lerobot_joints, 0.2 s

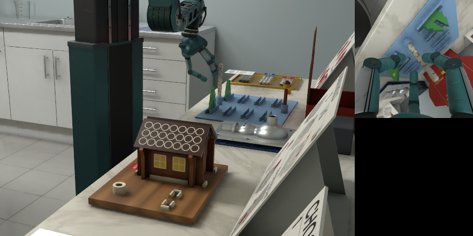R joints -103 1 100 7 -103 78, 72 325 917, 50 24 -84, 74 38 55, 36, tips 0 -26 152, 23 13 153, -23 13 152. Torso joints 840. Base. Camera 858 -1068 1234, -53 80 -29, 83 56 2
{"j1.pos": -103.2, "j2.pos": 1.0, "j3.pos": 99.8, "j4.pos": 6.5, "j5.pos": -102.8, "j6.pos": 78.0, "grip.pos": 25, "thumb_x.pos": 0.0, "thumb_y.pos": -26.2, "thumb_z.pos": 152.3, "index_x.pos": 23.1, "index_y.pos": 13.3, "index_z.pos": 152.5, "middle_x.pos": -23.2, "middle_y.pos": 13.4, "middle_z.pos": 152.3, "t1.pos": 840.3, "forward.pos": 0.0, "left.pos": 0.0, "turn_left.pos": 0.0}

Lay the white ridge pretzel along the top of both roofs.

{"j1.pos": -102.7, "j2.pos": 1.3, "j3.pos": 99.1, "j4.pos": 6.8, "j5.pos": -102.2, "j6.pos": 77.8, "grip.pos": 25, "thumb_x.pos": 0.0, "thumb_y.pos": -25.9, "thumb_z.pos": 152.2, "index_x.pos": 23.2, "index_y.pos": 13.4, "index_z.pos": 152.5, "middle_x.pos": -23.3, "middle_y.pos": 13.4, "middle_z.pos": 152.3, "t1.pos": 840.3, "forward.pos": 0.0, "left.pos": 0.0, "turn_left.pos": 0.0}
